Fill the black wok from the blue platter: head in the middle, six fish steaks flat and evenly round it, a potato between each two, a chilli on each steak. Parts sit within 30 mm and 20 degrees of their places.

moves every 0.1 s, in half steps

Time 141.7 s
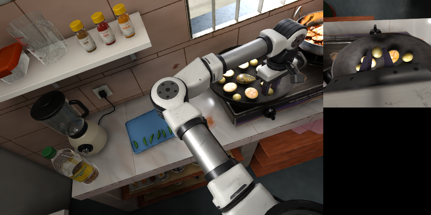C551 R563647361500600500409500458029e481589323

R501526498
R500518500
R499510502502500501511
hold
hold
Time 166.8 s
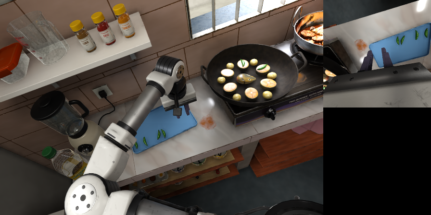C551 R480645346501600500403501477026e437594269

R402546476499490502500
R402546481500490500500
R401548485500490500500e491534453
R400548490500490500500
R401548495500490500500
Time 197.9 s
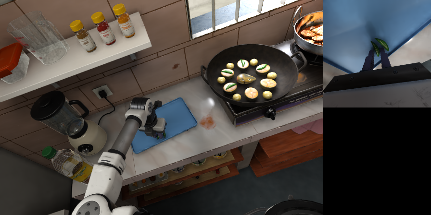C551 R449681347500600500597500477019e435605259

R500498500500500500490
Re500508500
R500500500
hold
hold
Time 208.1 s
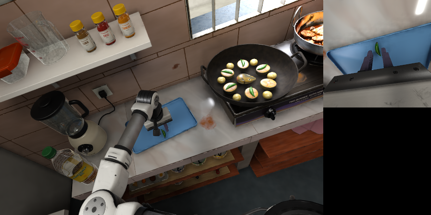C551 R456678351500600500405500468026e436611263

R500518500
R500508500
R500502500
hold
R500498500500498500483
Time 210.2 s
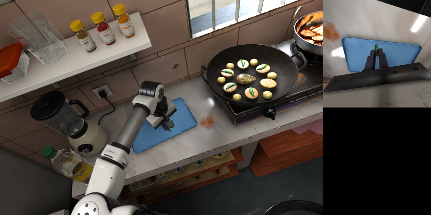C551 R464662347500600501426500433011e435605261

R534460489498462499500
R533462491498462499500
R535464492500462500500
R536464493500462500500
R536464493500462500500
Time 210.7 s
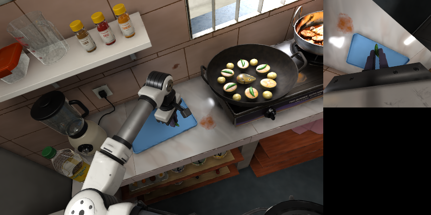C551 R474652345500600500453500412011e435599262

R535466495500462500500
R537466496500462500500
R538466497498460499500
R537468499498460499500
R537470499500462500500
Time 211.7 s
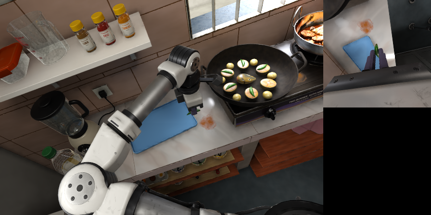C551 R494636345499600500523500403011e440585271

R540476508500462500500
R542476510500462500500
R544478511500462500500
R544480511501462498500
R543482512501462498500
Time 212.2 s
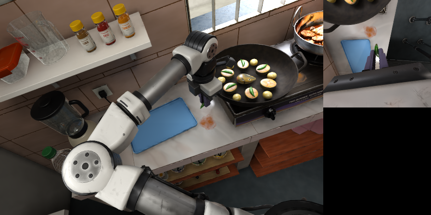C551 R506630347500600500555500417011e445578279

R543482512500460500500
R543484515500460500500e525480534
R545486516500462500500
R544488518500462500500e526488537
R544488518500462500500e522508542
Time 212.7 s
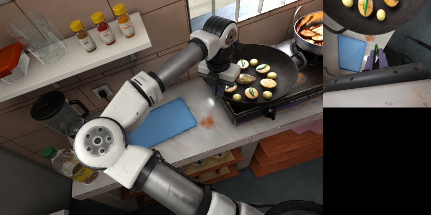C551 R517626351500600500581500442011e451572288

R544492518500462500500e522510542
R545494519500462500500
R544494521500462500500
R544496521500462500500e528498536
R544498521500460500500e527518543
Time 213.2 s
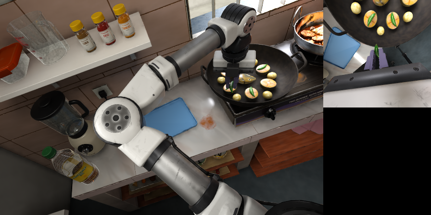C551 R529624356500600500596500473011e459572298

R546502522500462500500
R545504523502462501500
R543504522502462501500
R543506522501462498500
R545508523501462498500e533506533
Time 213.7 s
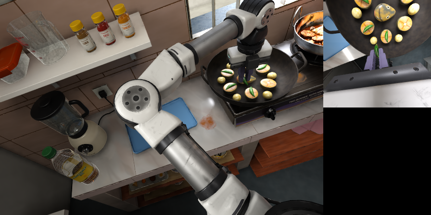C551 R541626362500600500600500509011e467572307

R546510522500460500500e533524540
R544512521500460500500e535520537
R544516521500462500500e537506531
R543516522502462501500e538498526
R541518521502462501500
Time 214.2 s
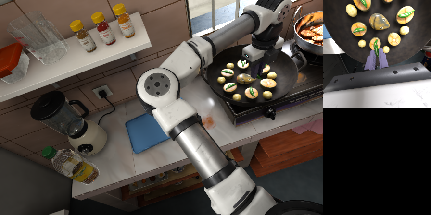C551 R553629368500600500590500543011e477574316

R542522520500462500500
R542524520500462500500
R542528517500462500500
R541530514500462500500
R537534513500462500500
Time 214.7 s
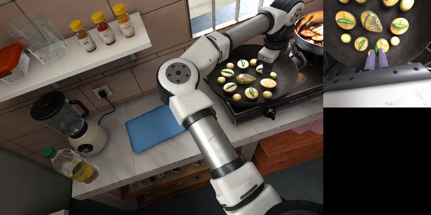C551 R564637372500600499569501572011e488576322

R531532512503468499500
R523528506503474499500
R511516502500486500500
hold
R500500500500500500500
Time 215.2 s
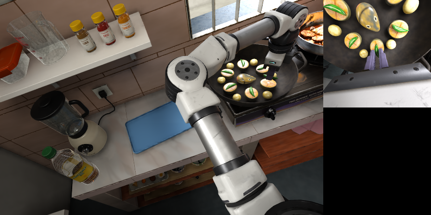C551 R568641374500600500557500582011e492577325

hold
R500502500
R500512500
R500524500
R500530500
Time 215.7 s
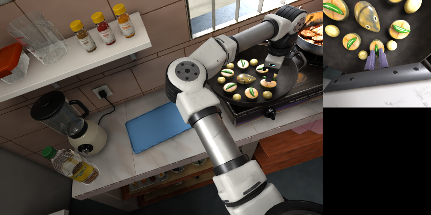C551 R568645374500600500557500582011e492578325

R501526498
R503518499
R500510500500500500511
hold
hold
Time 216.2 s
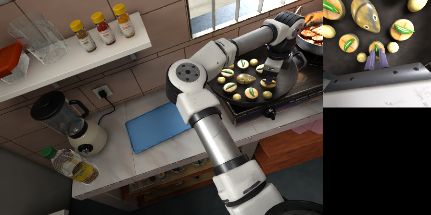C551 R568648374500600500558500582016e492580326

R500502500
hold
hold
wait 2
R499482502
R495460504
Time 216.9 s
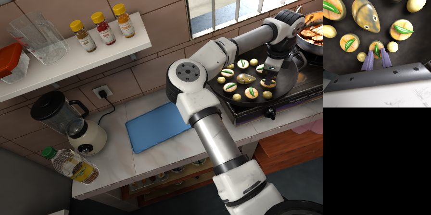C551 R568646374500600500557500582022e492580325

R482434512
R467422523500500500540
R447428539500500500540
R429442550500500500540
R417454557500500500540
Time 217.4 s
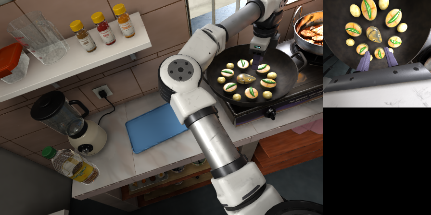C551 R555628383500600500558500582049e489573322

R417458557500500500540
R422464553500500500540
R432468546500500500539
R449478535
R467484523
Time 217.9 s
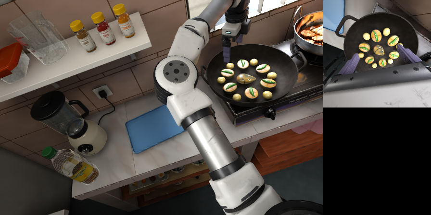C551 R538620395500600500558500582109e487572321

R485494511
R495498504
hold
hold
hold
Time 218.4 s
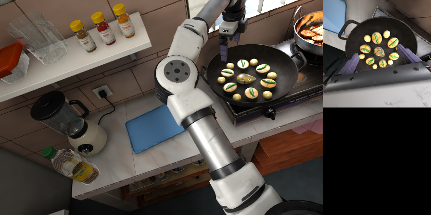C551 R536620396500600500558500582109e487572321

hold
hold
hold
hold
hold
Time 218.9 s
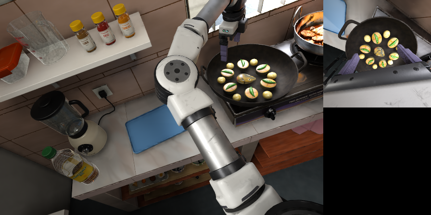C551 R536620396500600500558500582109e487572321

done
